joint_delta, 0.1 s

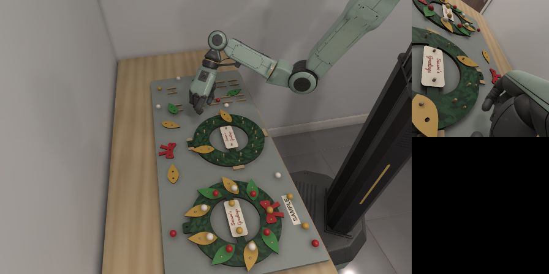R joints 2 17 95 37 -99 -72, 589 103 923, 7 -1 -100, 20 98 0, 24, tips 22 26 129, 22 86 131, 8 52 89, -14 48 79. Torso joints 722. Base. Camera 310 901 1636, 23 -65 -72, -95 -30 -3

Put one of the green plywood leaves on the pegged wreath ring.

R550502498482521509500t500499500i500500500m500500500r500500499 B500500500
